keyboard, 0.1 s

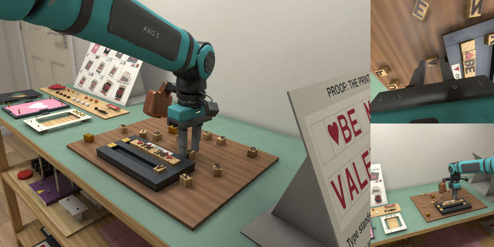R 21 314 618, 1 100 0, -73 0 -69, 33. Camera 351, 1 37 93, 100 -3 0

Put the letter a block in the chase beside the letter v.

> f1 x33
